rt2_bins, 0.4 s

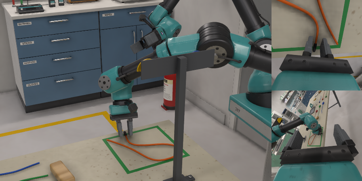R 527 -339 268, 88 45 -17, 31 -79 -53, 94. L 680 -93 22, 4 37 -93, 99 -10 0, 25. Camera 1011 1001 686, -30 -87 -40, -94 33 -1

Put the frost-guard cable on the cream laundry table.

0 128 128 128 128 128 128 0 128 128 128 128 128 128 255
